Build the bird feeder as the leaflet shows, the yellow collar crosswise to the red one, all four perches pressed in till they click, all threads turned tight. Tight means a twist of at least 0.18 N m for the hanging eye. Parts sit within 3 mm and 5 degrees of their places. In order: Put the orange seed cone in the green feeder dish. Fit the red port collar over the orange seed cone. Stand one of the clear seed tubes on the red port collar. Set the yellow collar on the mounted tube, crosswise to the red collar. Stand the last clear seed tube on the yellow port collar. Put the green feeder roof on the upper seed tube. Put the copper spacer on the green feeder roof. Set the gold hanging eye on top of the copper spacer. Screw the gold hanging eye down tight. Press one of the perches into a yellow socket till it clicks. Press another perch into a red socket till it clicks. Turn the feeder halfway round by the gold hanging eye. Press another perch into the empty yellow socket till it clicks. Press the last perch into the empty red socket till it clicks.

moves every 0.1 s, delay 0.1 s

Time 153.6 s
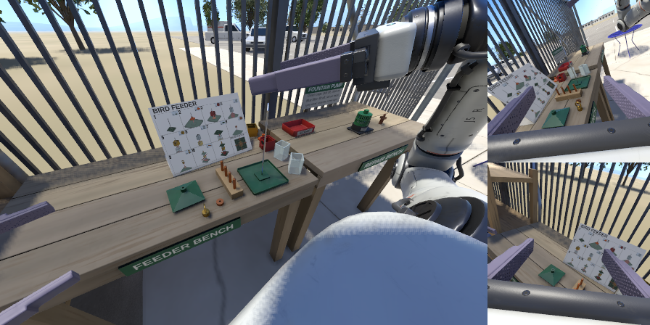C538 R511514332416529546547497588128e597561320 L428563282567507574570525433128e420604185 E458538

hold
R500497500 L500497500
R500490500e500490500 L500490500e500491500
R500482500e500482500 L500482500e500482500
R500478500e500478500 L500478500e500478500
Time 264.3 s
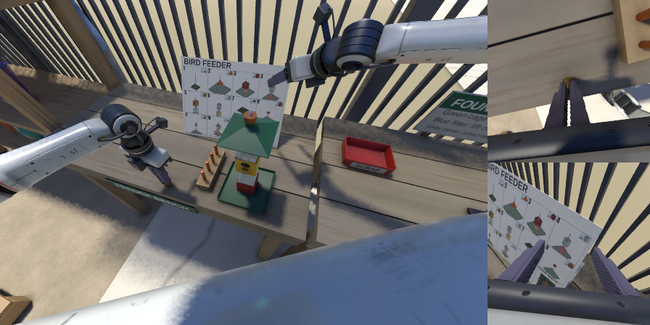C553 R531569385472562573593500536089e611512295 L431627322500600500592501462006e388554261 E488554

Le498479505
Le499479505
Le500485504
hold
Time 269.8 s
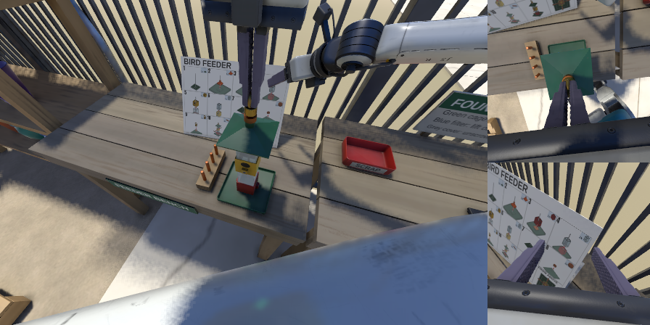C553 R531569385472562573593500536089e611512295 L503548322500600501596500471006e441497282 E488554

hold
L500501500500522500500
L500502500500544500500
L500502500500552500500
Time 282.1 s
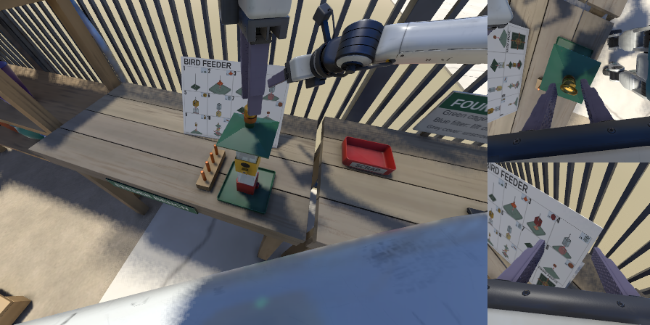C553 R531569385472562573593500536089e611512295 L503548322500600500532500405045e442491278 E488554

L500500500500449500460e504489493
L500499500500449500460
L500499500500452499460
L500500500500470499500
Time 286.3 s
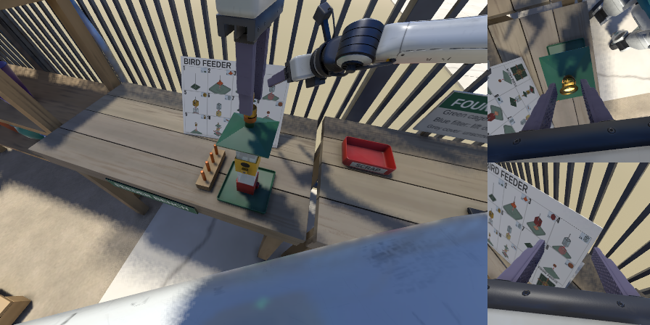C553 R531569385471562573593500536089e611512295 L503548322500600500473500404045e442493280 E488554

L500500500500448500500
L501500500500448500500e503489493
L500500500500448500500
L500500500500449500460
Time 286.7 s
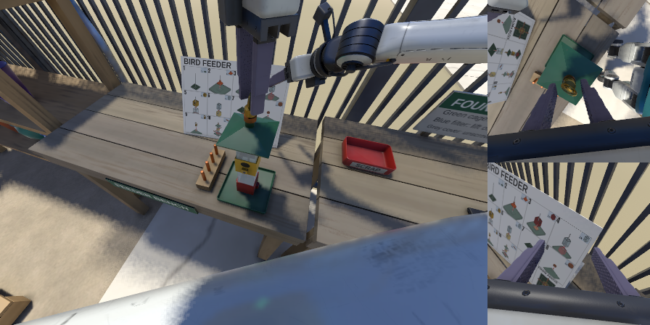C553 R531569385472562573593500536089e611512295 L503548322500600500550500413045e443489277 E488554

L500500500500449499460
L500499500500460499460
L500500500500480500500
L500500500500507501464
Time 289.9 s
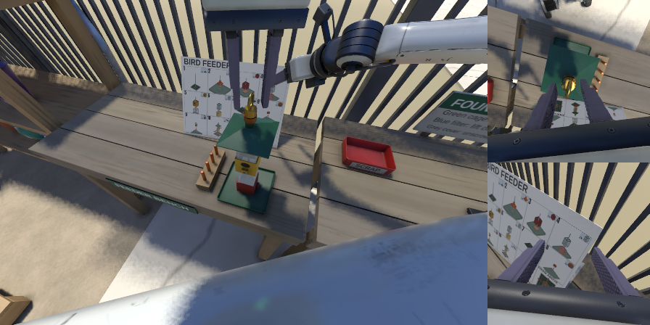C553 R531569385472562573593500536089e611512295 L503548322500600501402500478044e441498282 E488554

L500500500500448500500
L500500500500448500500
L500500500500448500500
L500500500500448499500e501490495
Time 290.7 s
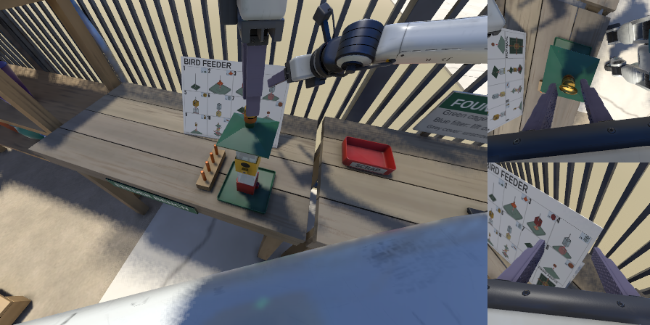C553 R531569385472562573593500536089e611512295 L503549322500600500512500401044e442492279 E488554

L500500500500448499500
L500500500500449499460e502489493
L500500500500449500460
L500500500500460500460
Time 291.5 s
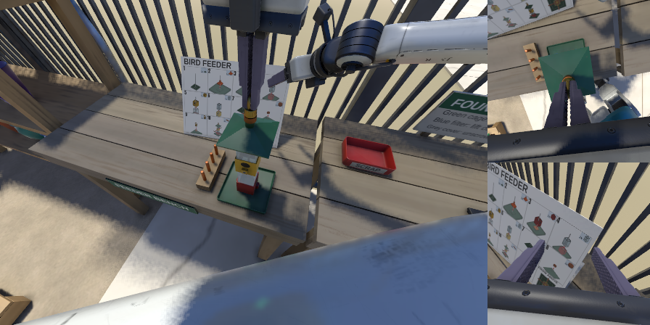C553 R531569385472562573593500536089e611512295 L503549322500600500591500458006e444486275 E488554

L500499500500552500500
L500499500500552500500
L500499500500552500500e498507504
L500500500500552500500
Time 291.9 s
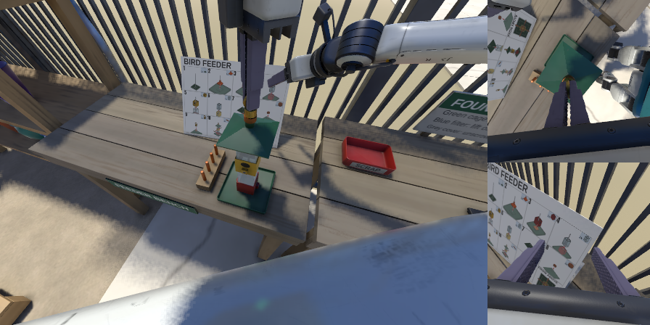C553 R531569385472562573593500536089e611512295 L503549322500600500536500407006e442491278 E488554

L500500500500552500500
L500500500500552500500
L500500500500552500500
L500500500500552500500
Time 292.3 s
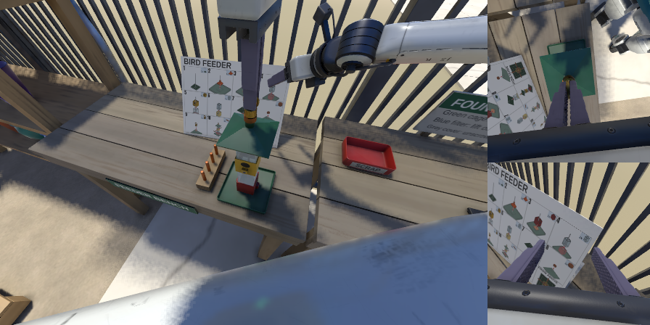C553 R531569385472562573593500536089e611512295 L503549322500600500459500409006e442494280 E488554

L500500500501552500500
L500500501501552500500e500503502
L500500501501552500500
L500500501501552500500
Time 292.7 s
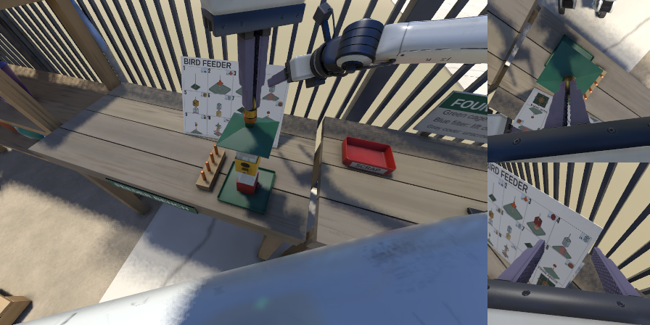C553 R531569385472562573593500536089e611512295 L503549322500600500407500464006e441497282 E488554

L500500501501552500500
L500500501501540500500
L500500501501519500500
L500500501501505500500
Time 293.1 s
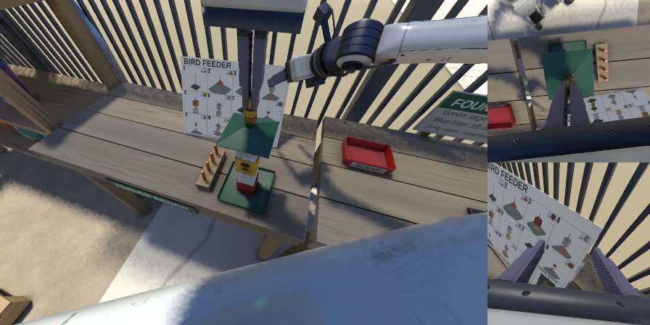C553 R531569385472562573593500536089e611512295 L503549322500600500403500525006e441500283 E488554

hold
hold
L500500501501500500538
hold
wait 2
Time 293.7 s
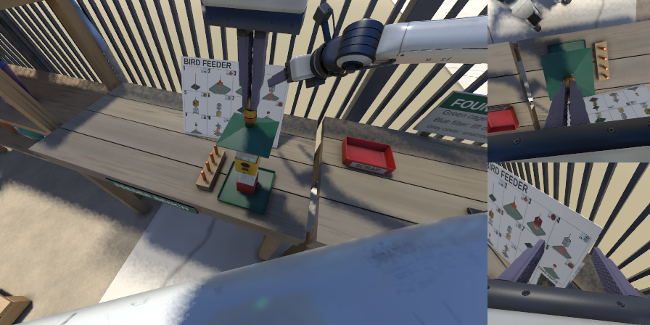C553 R531569385472562573593500536089e611512295 L503549322500600500404500529006e441500283 E488554

hold
hold
L500499499
L500498500
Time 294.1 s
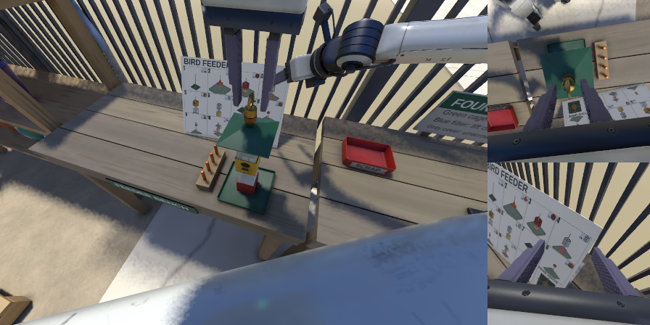C553 R531569385472562573593500536089e611512295 L503549322500600501404500529044e441500283 E488554

L500498500500488500500
L500499500500467500500
L500500500500453500500
L500500500500449499500
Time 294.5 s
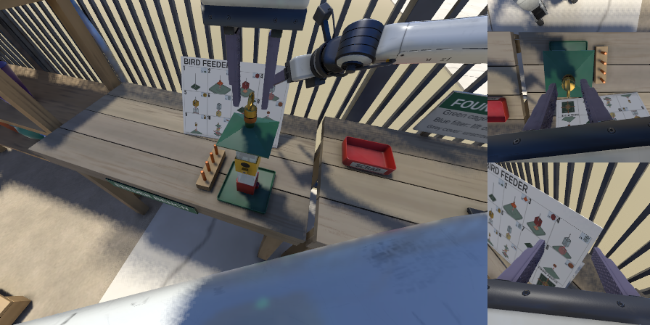C553 R531569385472562573593500536089e611512295 L503548322500600501401500516044e441499283 E488554

L500500500500448499500
L500500500500448500500e501491495
L500500500499448500500
L501500500500448499500
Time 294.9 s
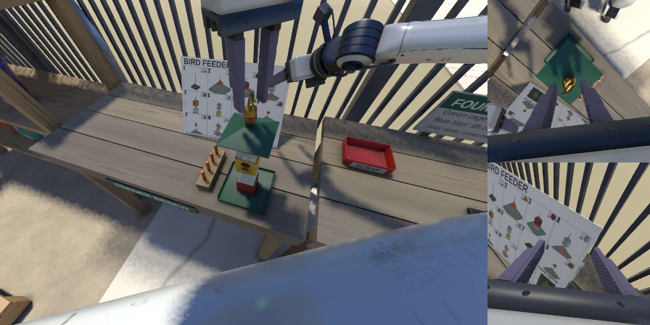C553 R531569385472562573593500536089e611512295 L503548322500600501424500435044e442496281 E488554

L500500500500448499500
L499500500500448500500
L500500500500448500500e502490494
L501500500500449500500
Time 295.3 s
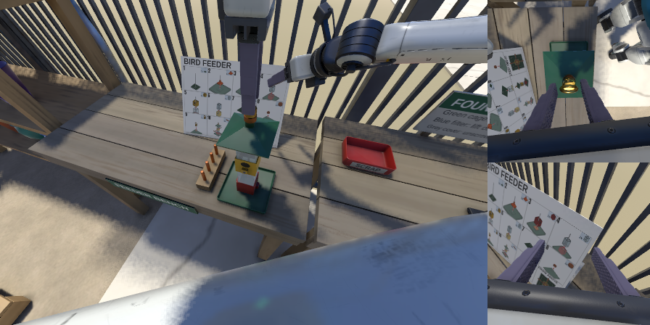C553 R531569385472562573593500536089e611512295 L503548322500600500493500400044e442493280 E488554

L500500500500449500500
L500500500500448500500
L500500500500448499460
L500499500500448499460e503489493
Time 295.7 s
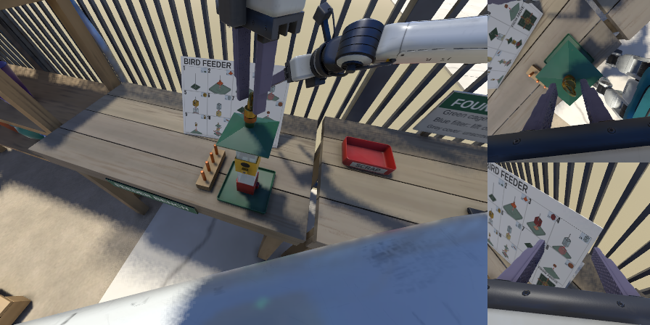C553 R531569385472562573593500536089e611512295 L503548322500600500565500424044e443489277 E488554

L499500500500460500460
L500500500500481500500
L501500500500507500463
L500500500500532500500
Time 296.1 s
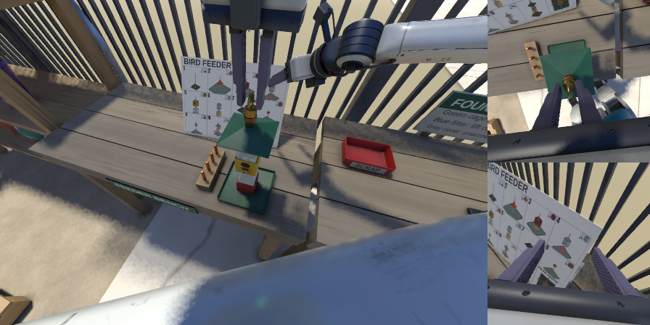C553 R531569385471562573593500536089e611512295 L503548322500600500596500471016e444486275 E488554

L500500500500547500500
L500500500500552500500
L500500500500552500500
L500500500500552500500
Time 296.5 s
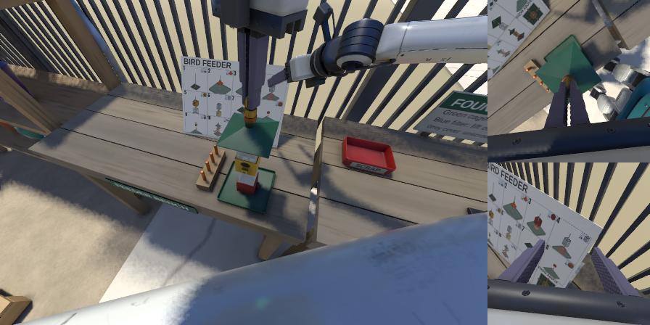C553 R531569385472562573593500536089e611512295 L503548322500600500561500421006e443489277 E488554

L500500500500552500500e498506504
L500500500500552500500
L500500500500552500500
L500500501500552500500
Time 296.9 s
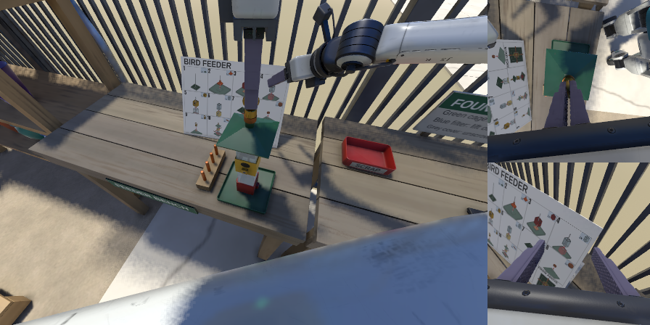C553 R531569385472562573593500536089e611512295 L503548322500600500497500400006e442493280 E488554

L500500501500552500500
L500500501501552500500
L500500501501552500500
L500500501501552500500
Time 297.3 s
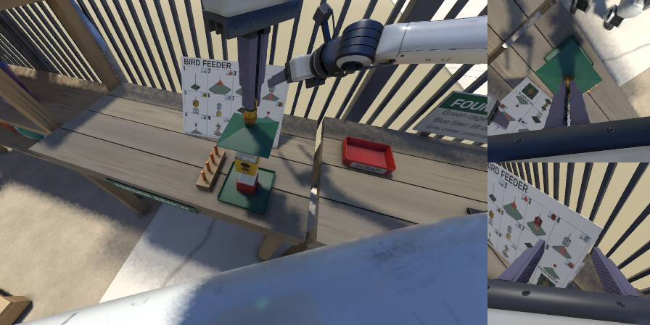C553 R531569385472562573593500536089e611512295 L503548322500600500421500439006e441497282 E488554

L500500501501552500500
L500500501501552500500e499503501
L500500501501540500539
L500500501501519500500
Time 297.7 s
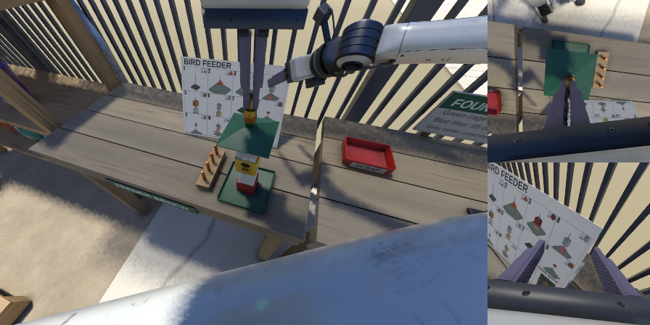C553 R531569385472562573593500536089e611512295 L503548322500600500401500513006e441500283 E488554

L500500501501505500500
hold
hold
hold
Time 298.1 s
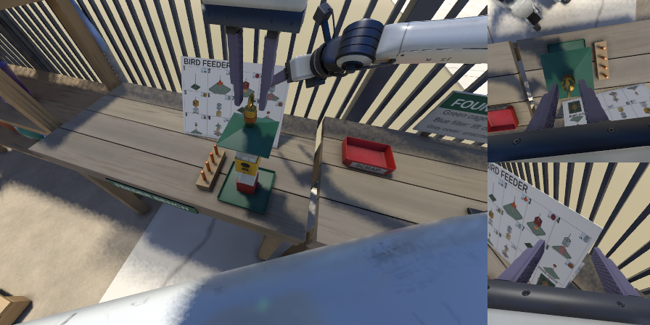C553 R531569385472562573593500536089e611512295 L503548322500600500404500529045e441500283 E488554

L500500500500488500500
L500500500500467500500
L500500500500453500500
L500500500500449500500
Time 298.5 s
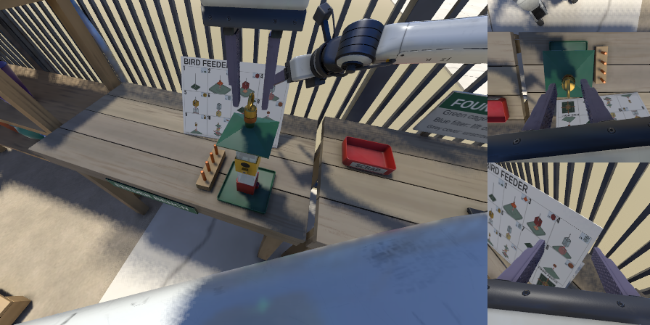C553 R531569385472562573593500536089e611512295 L503548322500600501401500516045e441499283 E488554

L500500500500448499500
L500500500500448499500
L500500500499448500500
L500500500500448500500e502490495
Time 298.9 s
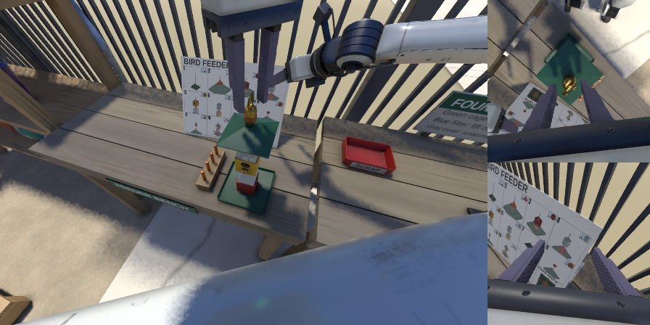C553 R531569385472562573593500536089e611512295 L503548322500600501424500435045e441497281 E488554

L501500500500448500500
L500499499500448499500
L500500500500448499500
L499500500500448500500
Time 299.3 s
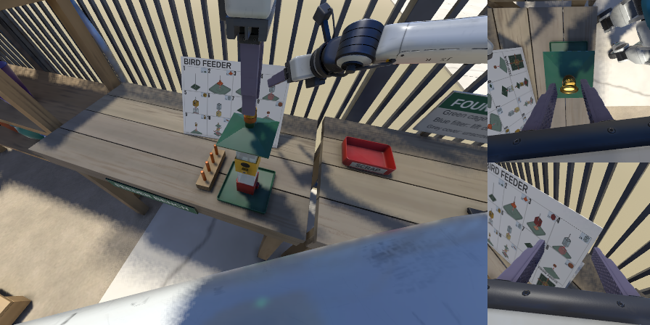C553 R531569385471562573593500536089e611512295 L503548322500600500493500400045e442493280 E488554

L500500500500448500500
L501500500500449500500e503489493
L500500500500449500460
L500500500500448500460
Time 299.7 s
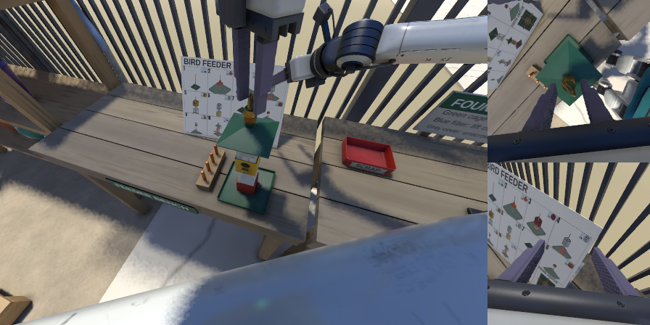C553 R531569385472562573593500536089e611512295 L503548322500600500558500418045e443489277 E488554

L500500500500460500460
L500500500500481500500
L500500500500507500464
L500500500500532500500
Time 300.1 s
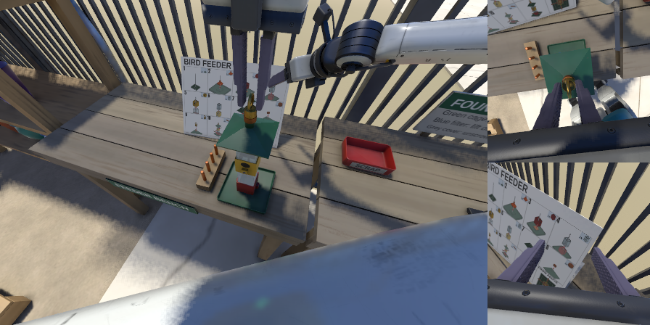C553 R531569385472562573593500536089e611512295 L503548322500600500596500470015e444487276 E488554

L500500500500547500500
L500500500500552500500
L500500500500552500500e497507504
L500500500500552500500
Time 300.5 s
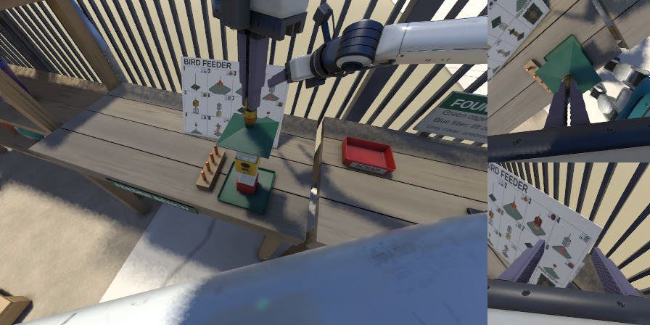C553 R531569385472562573593500536089e611512295 L503549322500600500561500421006e443490278 E488554

L500500500500552500500
L500500500500552500500
L500500500500552500500
L500500501500552500500
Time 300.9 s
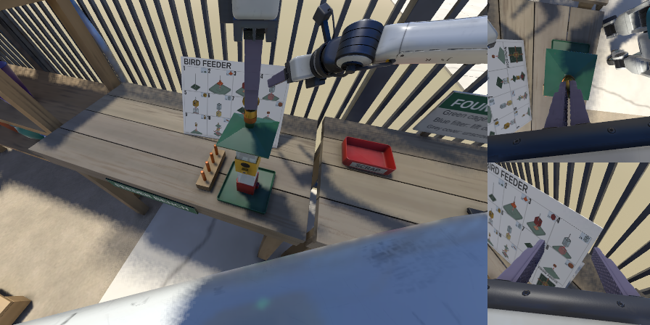C553 R531569385472562573593500536089e611512295 L503548322500600500488500401006e442493280 E488554

L500500501500552500500
L500500501500552500500e499505502
L500500501500552500500
L500500501500552500500
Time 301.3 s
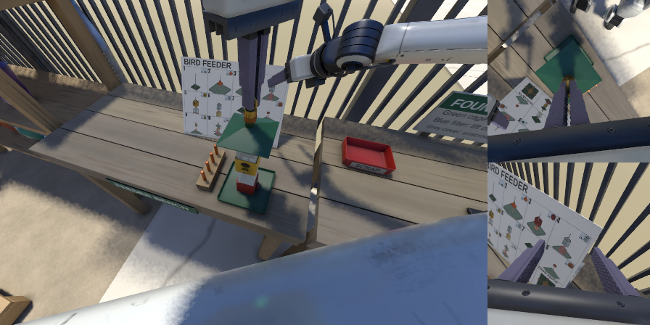C553 R531569385472562573593500536089e611512295 L503549322500600500421500439006e441497282 E488554

L500500501500552500500
L500500501500552500500
L500500501500540500500
L500500501500519500500
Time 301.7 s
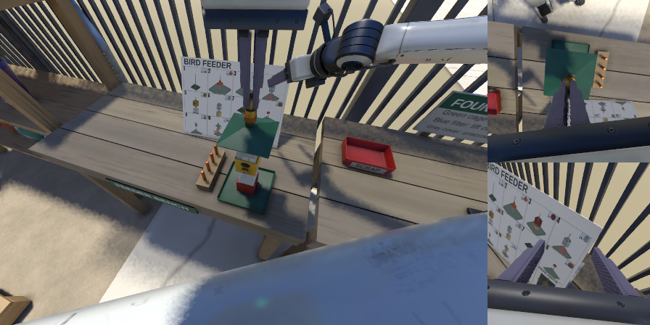C553 R531569385472562573593500536089e611512295 L503549322500600500400500503006e441500283 E488554

hold
L500500500501501500500
hold
hold
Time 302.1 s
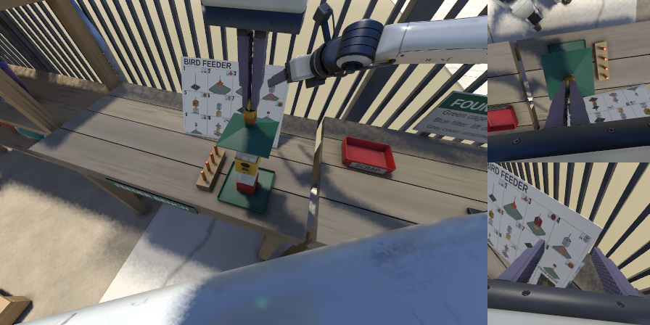C553 R531569385472562573593500536089e611512295 L503549322500600500404500529006e441501283 E488554

hold
L500500501500500500539
hold
hold
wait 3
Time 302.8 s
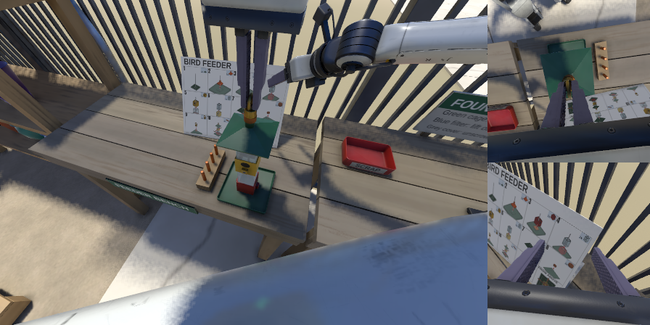C553 R531569385472562573593500536089e611512295 L503549322500600500404500529022e441501283 E488554

hold
hold
L500500500500489500500
L500500500500468500500
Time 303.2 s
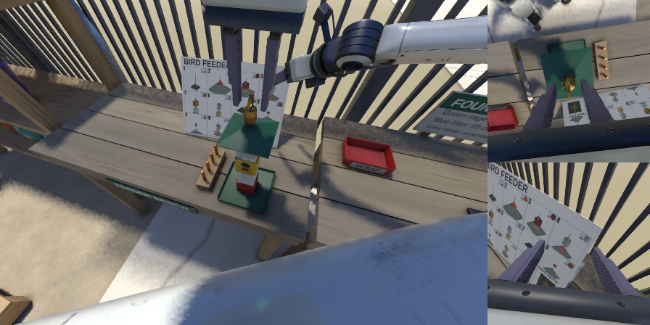C553 R531569385472562573593500536089e611512295 L503549322500600500404500527045e441501283 E488554

L500500500500453500500
L500500499500448500500e499491495
L500500500500448500500
L500500500500448499500
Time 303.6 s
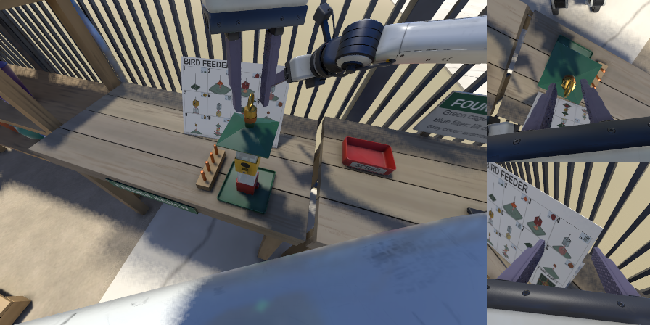C553 R531569385472562573593500536089e611512295 L503548322500600500409500460045e441498282 E488554

L500500500500448499500
L500500500500448500500
L500500500500448500500
L500500500500448500500
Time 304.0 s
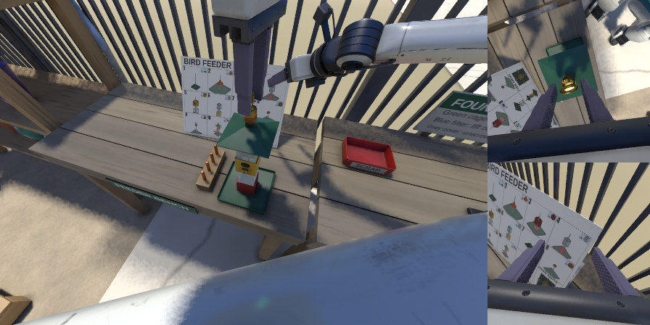C553 R531569385472562573593500536089e611512295 L503548322500600500464500407045e442495281 E488554

L500500500500448499500e501489494
L500500500500448499500
L500499500500448500500
L500500500500449500500
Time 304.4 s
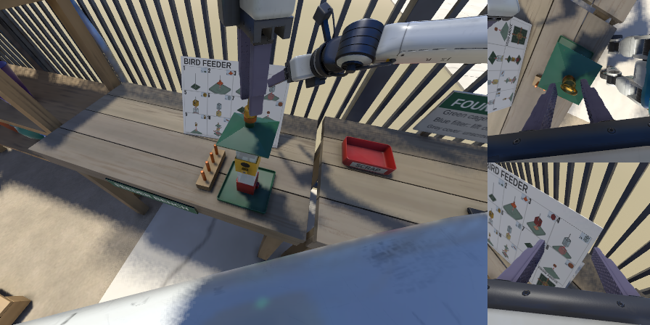C553 R531569385472562573593500536089e611512295 L503548322500600500532500405045e442491278 E488554

L500500500500449500460
L500500500500448500460
L500500500500459500460
L500500500500481500468
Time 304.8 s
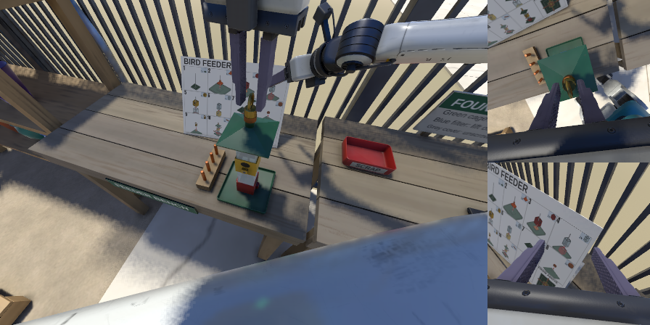C553 R531569385472562573593500536089e611512295 L503548322500600500589500455032e444488276 E488554

L500500500500507500500
L500500500500531500500
L500500500500546500500e497505504
L500500500500550500500
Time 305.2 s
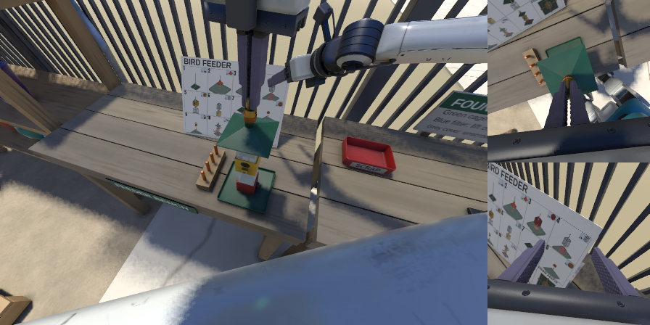C553 R531569385471562573593500536089e611512295 L503548322500600500587500451006e443488277 E488554

L500500500500550500500
L500500500500551500500
L500500500500540500500
L500500500500520500500
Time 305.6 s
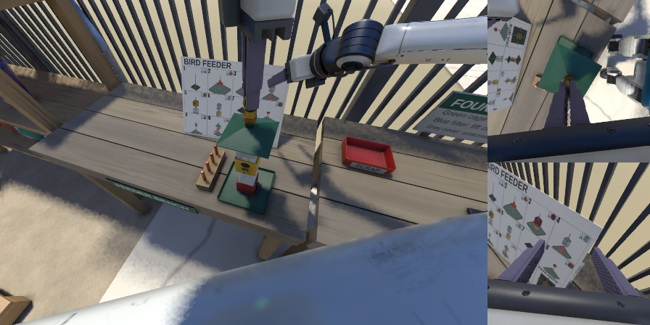C553 R531569385472562573593500536089e611512295 L503549322500600500531500405006e442492279 E488554

L500500500
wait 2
L500498500
L500495500
L500493500
